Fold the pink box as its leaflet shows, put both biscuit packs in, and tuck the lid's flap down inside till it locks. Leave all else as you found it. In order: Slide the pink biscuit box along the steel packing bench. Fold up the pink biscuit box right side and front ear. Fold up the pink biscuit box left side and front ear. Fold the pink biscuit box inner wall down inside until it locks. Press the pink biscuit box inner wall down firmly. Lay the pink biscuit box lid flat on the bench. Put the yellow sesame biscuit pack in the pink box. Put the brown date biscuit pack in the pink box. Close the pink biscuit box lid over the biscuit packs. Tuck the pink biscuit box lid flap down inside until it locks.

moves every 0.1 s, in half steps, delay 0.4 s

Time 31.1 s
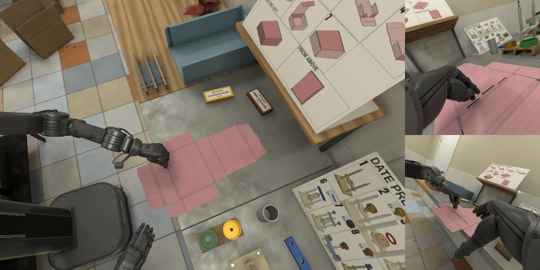C567 R447682240502581558553450568081t513490603i518589604m503590605r489590602l476588586e379670156 L461697301538586465407534484000t511454600i518460605m504467600r490458602l476456592e357683340

B523494500
Lm500496503r500501500
Lt504488493i499511494m500497502r500501500
Lt504487492i499512494
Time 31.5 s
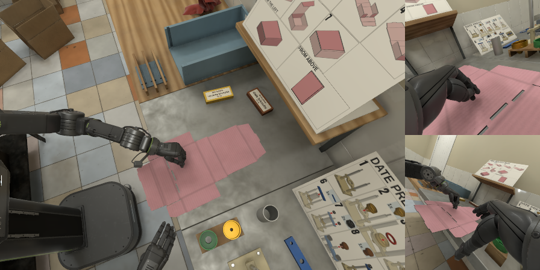C567 R466683242501581558553450568081t513490603i518589604m503590605r489590602l476588586e396670157 L480698303537586465407533484000t512454600i519460605m504467600r490459602l476456592e374683341

Lt505485491i499513494m500498502r500502499
Lt505482488i499513493m500499501
Lt505482488i498513493m500500501
Lt504488493i499510495m500498502
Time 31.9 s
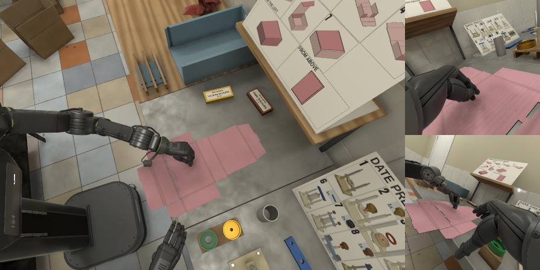C567 R469682242502581558553450568081t513490603i518589604m503590605r489590602l476588586e398670157 L483697303538586465407534484000t511454600i517461605m504467600r490460601l476456592e376684341

Lt506480486i498514492m500500501
hold
hold
L503508503
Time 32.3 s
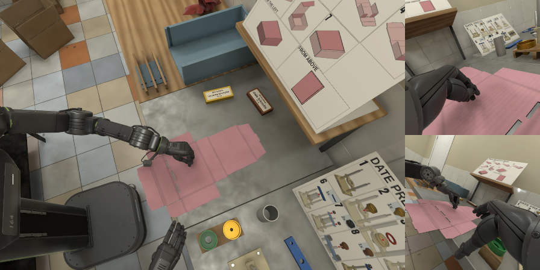C567 R469682242502581558553450568081t513490603i518589604m503590605r489590602l476588586e398670157 L483698303537586465407534484000t511452599i517464603m504467600r490462601l476456592e376683341

L507516504
L507522504
L503520503t503493496i499506497m500497502r500499500
L499514502
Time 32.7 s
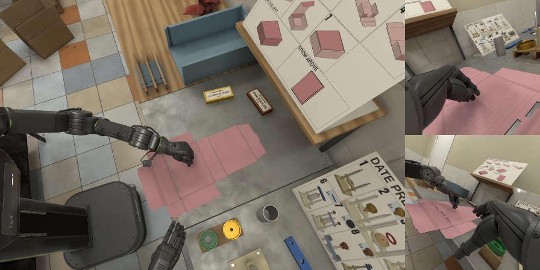C567 R469682242502581558553450568081t513490603i518589604m503590605r489590602l476588586e398670157 L483698303537586465407534484000t511452599i518464603m504467600r490462601l476456592e376683341

hold
Lt503491495i498508496
L498502501t503490494
Lt505481487i497515492m500501500r500501500
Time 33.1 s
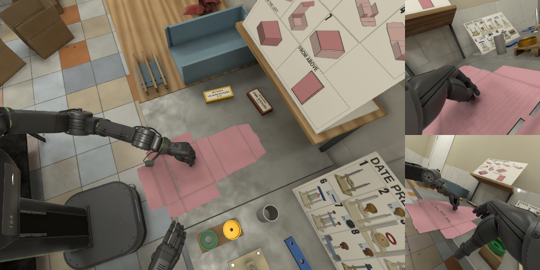C567 R469682242502581558553450568081t513490603i518589604m503590605r489590602l476588586e398670157 L484701304537586465407534484000t512452599i518463604m504467600r490461600l476456592e376684340

Lm500500501
hold
L498504501t506482488
Lt503494497i499506497m500496503r500499501
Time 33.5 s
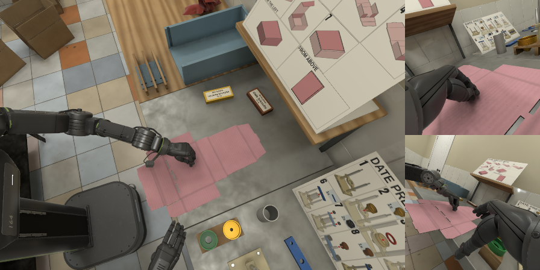C567 R469682242502581558553450568081t513490603i518589604m503590605r489590602l476588586e398670157 L484701304538586466407534484000t510453599i515464603m504468599r490461600l476456592e376684340

hold
Lt503495497i499506497
Lt503496498i499506497
Lt503495497i498506497
Lt503493497i497506497m500497502
L500506500
Lt506481487i498515492m500501500r500501500 B499500500
Li500514492m500500501 B491502500
